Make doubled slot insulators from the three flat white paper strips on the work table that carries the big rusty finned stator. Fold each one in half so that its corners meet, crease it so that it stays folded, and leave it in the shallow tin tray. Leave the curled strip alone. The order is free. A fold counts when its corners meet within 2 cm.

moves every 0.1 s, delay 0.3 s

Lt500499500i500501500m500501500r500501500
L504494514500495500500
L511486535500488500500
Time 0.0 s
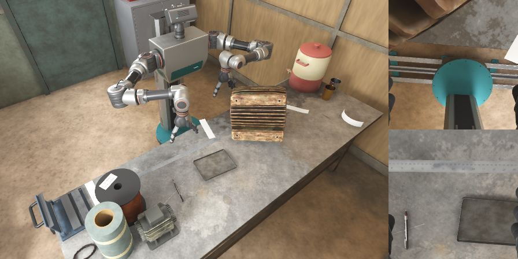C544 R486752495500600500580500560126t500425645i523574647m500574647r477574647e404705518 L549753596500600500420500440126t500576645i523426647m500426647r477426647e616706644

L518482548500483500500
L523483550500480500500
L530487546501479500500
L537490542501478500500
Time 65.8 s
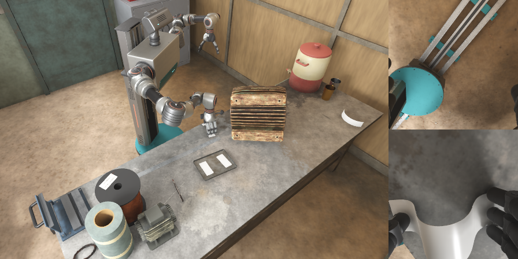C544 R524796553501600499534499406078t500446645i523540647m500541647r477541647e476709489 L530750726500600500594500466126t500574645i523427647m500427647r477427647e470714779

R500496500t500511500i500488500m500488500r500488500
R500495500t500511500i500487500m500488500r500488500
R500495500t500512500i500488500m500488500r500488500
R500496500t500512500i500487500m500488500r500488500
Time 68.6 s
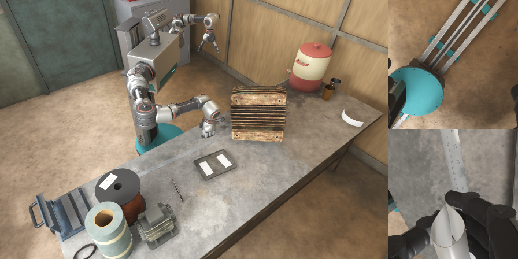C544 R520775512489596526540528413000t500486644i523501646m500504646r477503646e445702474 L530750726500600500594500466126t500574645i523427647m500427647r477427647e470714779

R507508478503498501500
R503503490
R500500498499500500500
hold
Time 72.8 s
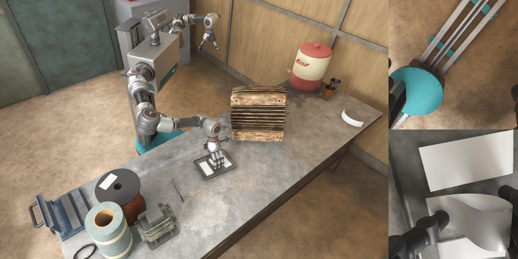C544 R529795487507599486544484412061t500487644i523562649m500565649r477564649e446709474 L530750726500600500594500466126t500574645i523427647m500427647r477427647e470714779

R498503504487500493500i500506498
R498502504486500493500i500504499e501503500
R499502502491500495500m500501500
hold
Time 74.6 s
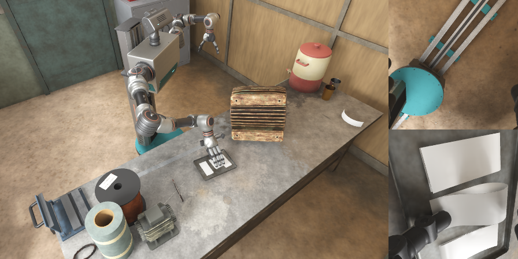C544 R528795489521588458540453421071t500489643i523577645m500577645r477577646e446712475 L530750726500600500594500466126t500574645i523427647m500427647r477427647e470714779

hold
Ri500497500m500496500r500498500
Rm500496501r500497500
Ri500496500m500495501r500497500
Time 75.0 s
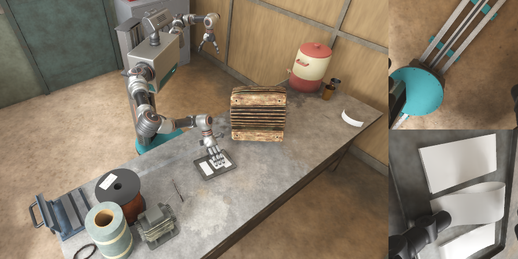C544 R528795489523587456539450423068t500489643i523574646m500574646r477575646e447713475 L530750726500600500594500466126t500574645i523427647m500427647r477427647e470714779

Ri500494501m500494501r500495501
Ri500493501r500494501
Ri500493501m500494501r500494501
Ri500493500m500494500r500494500
Ri500493500m500494500r500494500
Ri500493500m500494500r500494500
Ri500494500m500494500r500493500
Rr500494500
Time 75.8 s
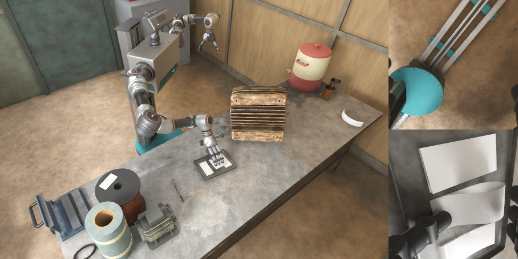C544 R528795489523587455539450423056t500489643i523562647m500563647r477564647e447713475 L530750726500600500594500466126t500574645i523427647m500427647r477427647e470714779

Ri500498500
R500503499501500501500
R500503498506500504500
R500503497513500507500
R501503497516500508500
R501503497516500508500
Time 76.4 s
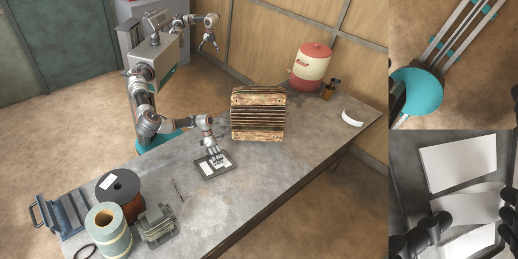C544 R528795489522588457539452422050t500490642i523558647m500558647r477558647e446712474 L530750726500600500594500466126t500574645i523427647m500427647r477427647e470714779

R501503497516500509500
R501503498516500508500e505494501
R501503499510500505500
R500503499504500502500
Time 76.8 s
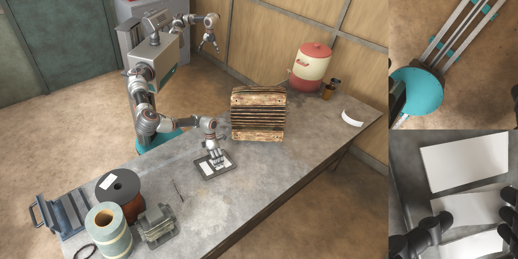C544 R529795488511597478544475414049t500491642i523558647m500558647r477558647e446709474 L530750726500600500594500466126t500574645i523427647m500427647r477427647e470714779

hold
hold
Ri500506500m500507500r500506500
Ri500503501m500504501r500504501
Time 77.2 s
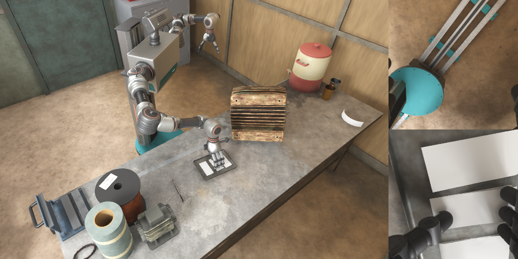C544 R529795488505599490545488411050t500490642i523557647m500558647r477558647e447708475 L530750726500600500594500466126t500574645i523427647m500427647r477427647e470714779

Ri500503501m500504501r500504501
Ri500504501m500505501r500504501
Ri500505500m500506500r500505500
Ri500505500m500507499r500506499
Ri500506499m500507498r500506499
Ri500506499r500506499
Ri500506499m500504499
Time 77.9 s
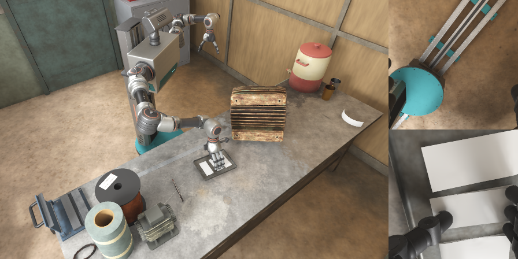C544 R529795488505599490545488411058t500490642i523565648m500566648r477566648e447708475 L530750726500600500594500466126t500574645i523427647m500427647r477427647e470714779

hold
hold
R500503500504500502500
R500504499508500505500
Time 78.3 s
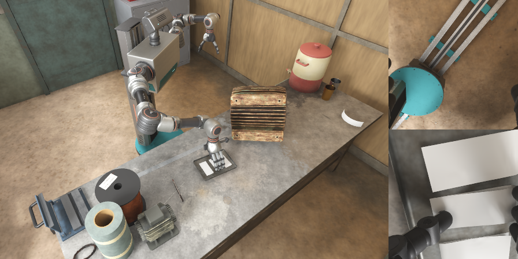C544 R529795488505599490545488411065t500490642i523572646m500572646r477573646e447708475 L530750726500600500594500466126t500574645i523427647m500427647r477427647e470714779

R501505499509500505500
R500506499508500504500
R500507499507500503500
R500507500505500503500
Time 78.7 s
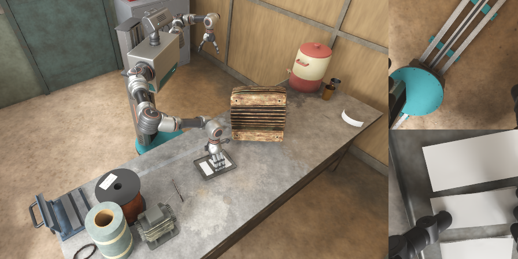C544 R529796488501600498545498411067t500489642i523574646m500574646r477573646e449708475 L530750726500600500594500466126t500574645i523427647m500427647r477427647e470714779

R499508500i500497502m500497502r500499501
Ri500495502m500495502r500498501
Ri500493503m500494504r500497502
Ri500492503m500492504r500496502
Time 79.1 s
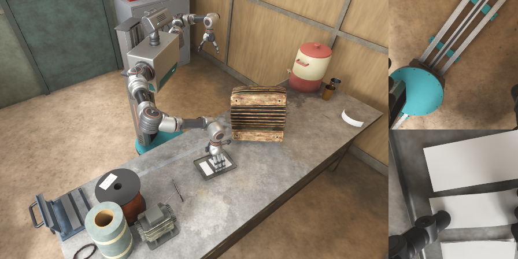C544 R529795488499600503545503411069t500488643i523574646m500574646r477573646e450709475 L530750726500600500594500466126t500574645i523427647m500427647r477427647e470714779

Ri500491503m500491504
Ri500491503m500491503r500496501
hold
hold
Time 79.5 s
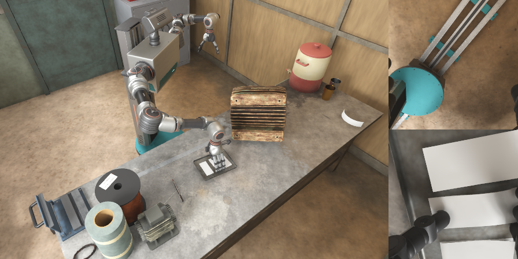C544 R529795487500600502545502411068t500487644i523572647m500572647r477571648e449708475 L530750726500600500594500466126t500574645i523427647m500427647r477427647e470714779

R498506501503500502500
R498500502502500501500
R498484501500500501500i500502499m500501499r500503499
R499466500499500500500m500504497e495483499
R500453501499500500500m500505498r500503499
R500449501
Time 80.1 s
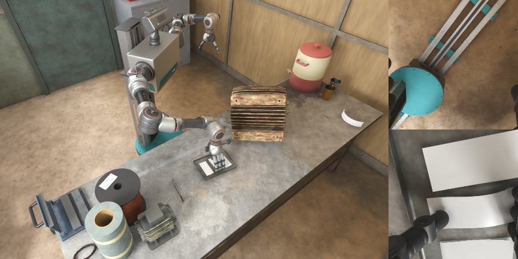C544 R529794488500600501545501411065t500486644i523567649m500568649r477569648e448707475 L530750726500600500594500466126t500574645i523427647m500427647r477427647e470714779

R500467500i500501500
hold
hold
hold
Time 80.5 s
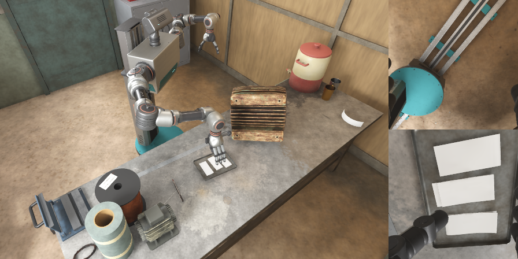C544 R529775488501600500545499411070t500485644i523572647m500573647r477572647e445700475 L530750726500600500594500466126t500574645i523427647m500427647r477427647e470714779

R500500500
R497498502t500479502i500477501m500477501r500477501
R486490510t500462500i500481500m500481500r500482500
R474482518t500459500i500491499m500491499r500491499
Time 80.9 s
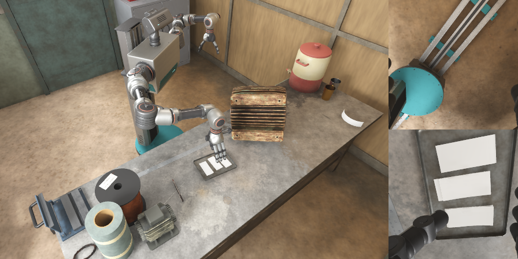C544 R529774488500600500545500411070t500485644i523573647m500573647r477572647e445700475 L530750726500600500594500466126t500574645i523427647m500427647r477427647e470714779

R469478522t500464498i500506498m500506498r500506498
R469478522t500472498i500513499m500513499r500513499
R470479522t500480500i500514500m500511501r500514500
R470479521t500485500i500509501m500512500r500509501e476493498
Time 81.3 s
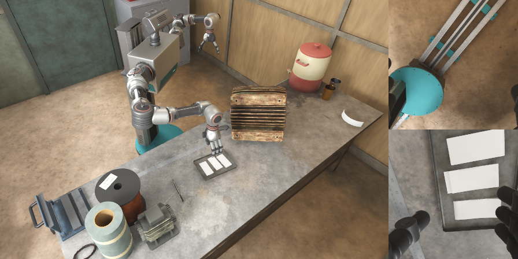C544 R521769493500600500545500411086t500453646i523556647m500556647r477556647e437698473 L530750726500600500594500466126t500574645i523427647m500427647r477427647e470714779

R470478521t500491500i500507500r500507500
R471479521
R475483518
R481488513
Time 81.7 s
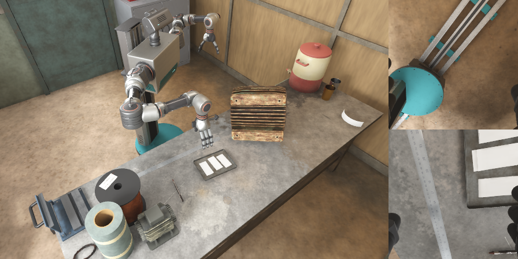C544 R508759502500600500545499411126t500428646i523571647m500571647r477571647e426696472 L530750726500600500594500466126t500574645i523427647m500427647r477427647e470714779

R491493507
Rt500499500
hold
R500501500500500500500
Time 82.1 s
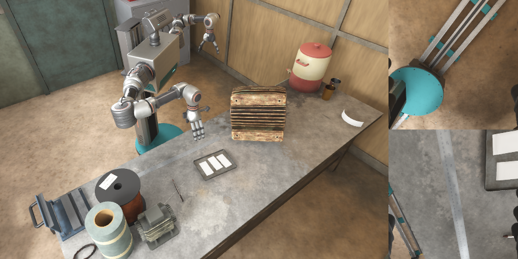C544 R498752509500600500545499411126t500425645i523574647m500574647r477574647e421696472 L530750726500600500594500466126t500574645i523427647m500427647r477427647e470714779

hold
hold
hold
hold
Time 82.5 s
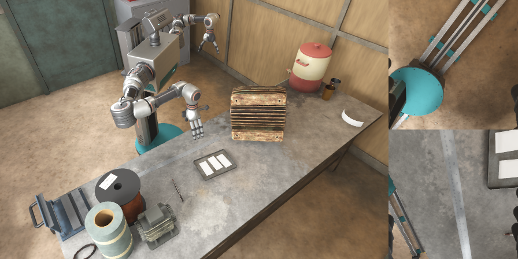C544 R498752509500600500545500411126t500424645i523574647m500574647r477574647e421696472 L530750726500600500594500466126t500574645i523427647m500427647r477427647e470714779

hold
hold
hold
hold
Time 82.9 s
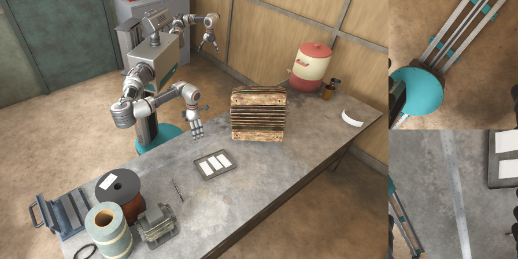C544 R498752509500600500545500411126t500424645i523574647m500574647r477574647e421696472 L530750726500600500594500466126t500574645i523427647m500427647r477427647e470714779

hold
hold
hold
hold
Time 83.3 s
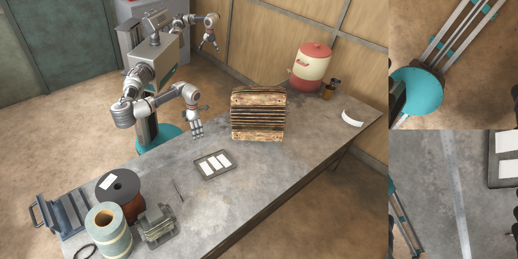C544 R498752509500600500545500411126t500424645i523574647m500574647r477574647e421696472 L530750726500600500594500466126t500574645i523427647m500427647r477427647e470714779

done
